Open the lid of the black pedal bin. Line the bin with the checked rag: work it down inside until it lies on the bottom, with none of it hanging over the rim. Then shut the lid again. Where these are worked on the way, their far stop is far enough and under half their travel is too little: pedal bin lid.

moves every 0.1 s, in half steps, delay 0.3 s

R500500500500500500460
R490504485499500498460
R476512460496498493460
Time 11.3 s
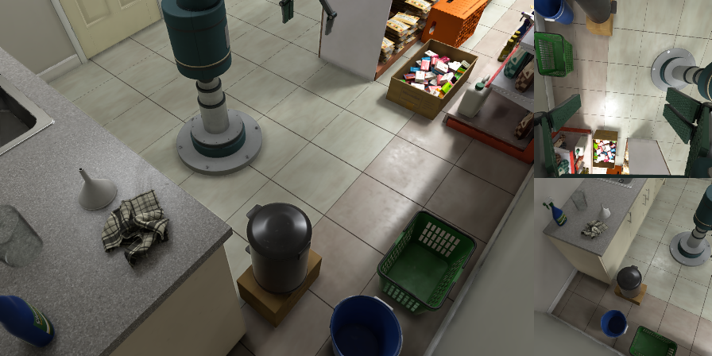C553 R530699579499600497420501559164e434531662

R460522435493498488500
R449528420490500485500
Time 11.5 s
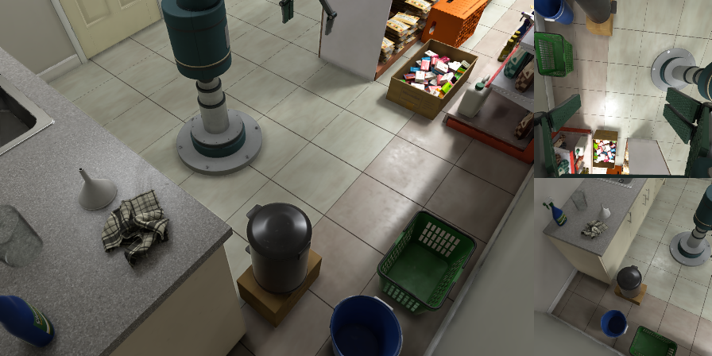C553 R530699579500600497419501559164e434531662

R443530412486500484460
R442530409485498486460
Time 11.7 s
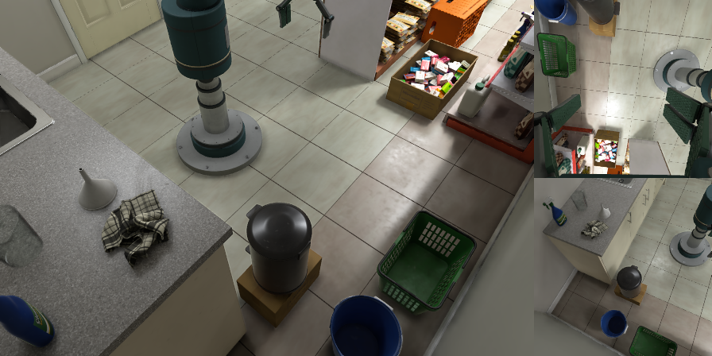C553 R527701573504600496419505558162e434531661

R444532410485498486460
R444534408485500486460
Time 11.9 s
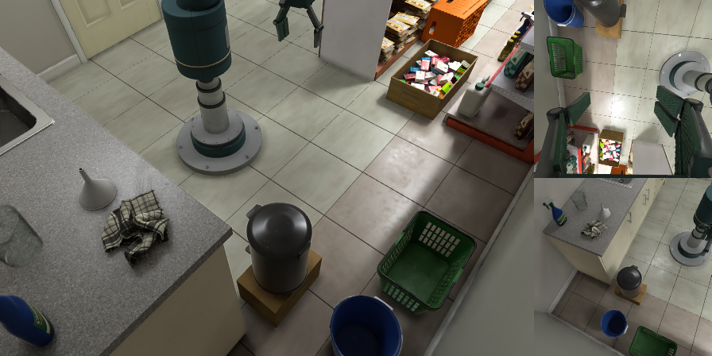C553 R521704564510599493420513558124e433531659

R444534410485500486465
R444534410485498486500
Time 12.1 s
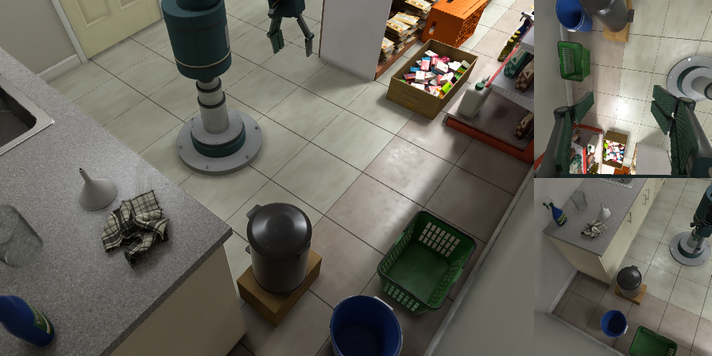C553 R513709551519597488420522556105e432532653

R444536410485498486500
R445538412485500488500
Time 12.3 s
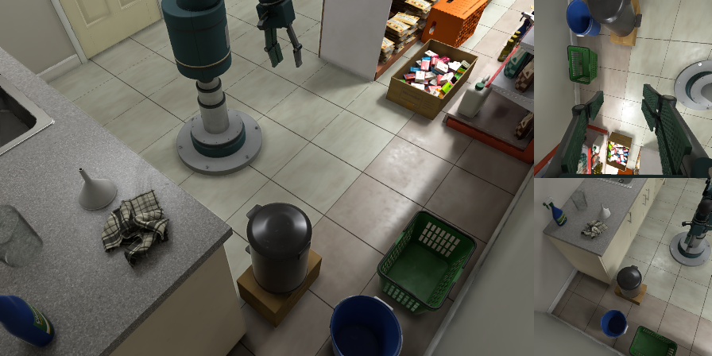C553 R509712543524596485421528555073e432532650

R445540412487500488500
R445542412487500486500
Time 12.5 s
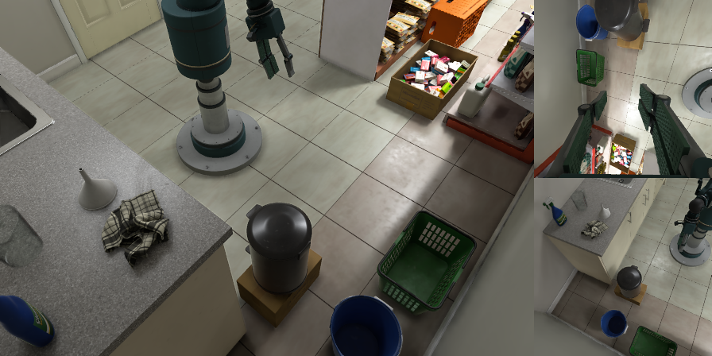C553 R502716534531593481423536553070e432534644

R447544413487500486500
R447546415487500486500
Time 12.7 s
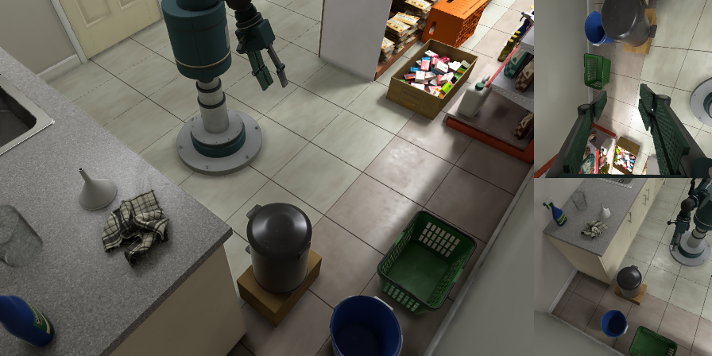C553 R495721522538589476426545550070e432537631

R447548415489500487500
R447548415489498487500
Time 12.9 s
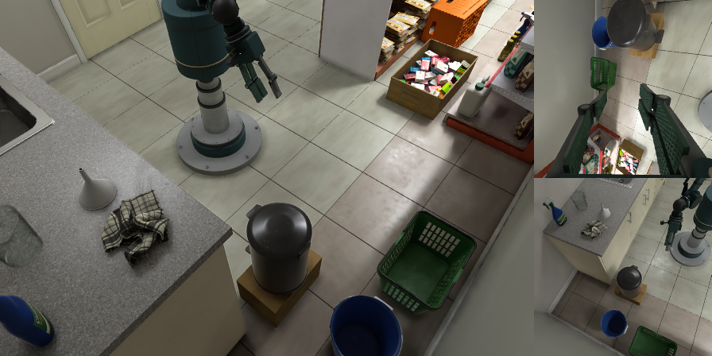C553 R489726512544585472429552547070e431541620

R448548417489498487500
R448550417489500487500
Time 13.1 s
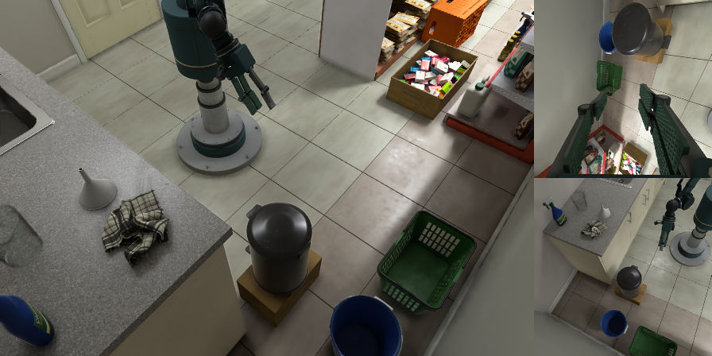C553 R483731502550581469432558544070e428547609

R450550418489500487500
R448550417490500485500
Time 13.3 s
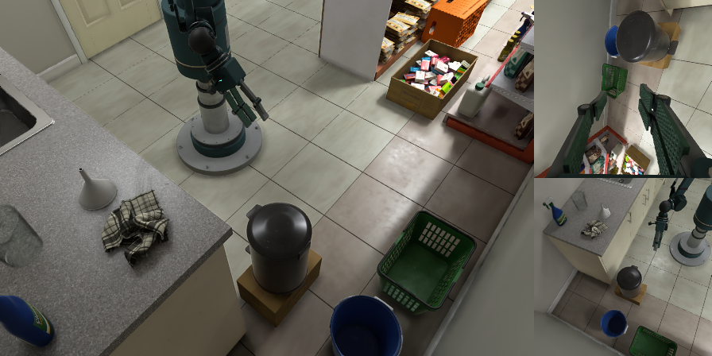C553 R479735495554578467435563542070e427550603

R448550417490498485500
R448552417490498485500
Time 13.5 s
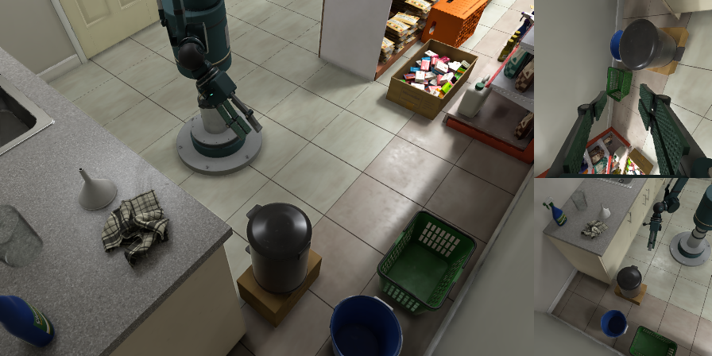C553 R472742484560571463439570538070e421561586

R456548428491500487500
R462538442492500490500
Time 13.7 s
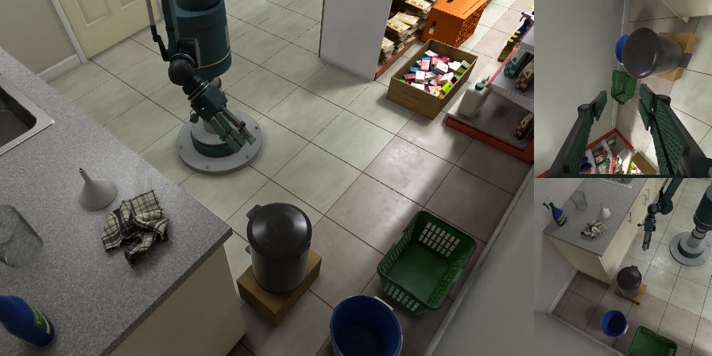C553 R468747477564567462443574535070e418565581

R477522465495500495500
R490510485
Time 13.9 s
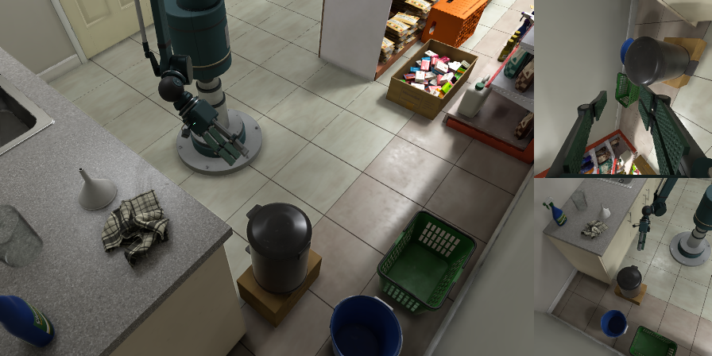C553 R461754466569560460449580531070e411579567

hold
hold
